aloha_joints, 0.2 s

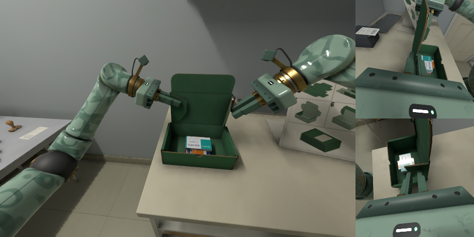R joints 122 49 -81 94 -78 84 -69, 591 -133 982, 7 70 -71, 100 -1 8, 15. L joints 83 24 -28 88 -107 95 -72, 622 50 991, 3 -94 -34, -99 1 -11, 6. Torso joints 120. Base. Head 6 34. Camera 264 9 1166, 82 9 -56, 11 -99 0
[1.449, 0.411, -0.488, 1.539, -1.860, 1.664, -1.265, 0.06, 2.134, 0.859, -1.414, 1.644, -1.368, 1.469, -1.204, 0.13, 0.120, 0.000, 0.000, 0.000, 0.106, 0.592]

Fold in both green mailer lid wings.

[1.303, 0.463, -0.427, 1.819, -1.932, 1.527, -1.343, 0.00, 2.078, 1.034, -1.382, 1.998, -1.510, 1.155, -1.079, 0.13, 0.120, 0.000, 0.000, 0.000, 0.107, 0.593]
